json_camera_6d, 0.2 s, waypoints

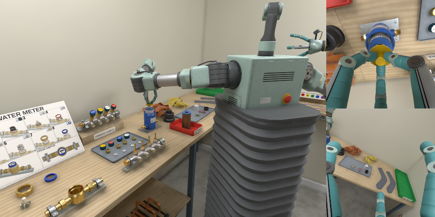R 776 -372 1186, -82 -12 57, 58 -25 78, 142, tips 0 -82 147, 71 41 147, -71 41 147. L -91 -45 1302, 0 95 33, -30 31 -90, 14, tips 0 15 146, 13 -7 146, -13 -7 146. Base. Camera 575, 0 -95 -33
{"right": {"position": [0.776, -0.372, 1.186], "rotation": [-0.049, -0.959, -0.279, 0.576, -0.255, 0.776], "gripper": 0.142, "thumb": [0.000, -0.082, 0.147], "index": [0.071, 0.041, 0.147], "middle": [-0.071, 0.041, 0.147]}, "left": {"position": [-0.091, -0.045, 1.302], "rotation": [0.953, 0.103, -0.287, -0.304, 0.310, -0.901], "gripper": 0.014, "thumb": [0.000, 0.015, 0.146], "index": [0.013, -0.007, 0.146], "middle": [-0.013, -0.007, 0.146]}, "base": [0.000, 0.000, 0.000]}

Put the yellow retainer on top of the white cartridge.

{"right": {"position": [0.776, -0.372, 1.186], "rotation": [-0.049, -0.959, -0.280, 0.576, -0.256, 0.776], "gripper": 0.142, "thumb": [0.000, -0.082, 0.147], "index": [0.071, 0.041, 0.147], "middle": [-0.071, 0.041, 0.147]}, "left": {"position": [-0.091, -0.035, 1.305], "rotation": [0.953, 0.103, -0.286, -0.304, 0.310, -0.901], "gripper": 0.000, "thumb": [0.000, 0.002, 0.139], "index": [-0.005, 0.002, 0.136], "middle": [0.003, 0.003, 0.136]}, "base": [0.000, 0.000, 0.000]}
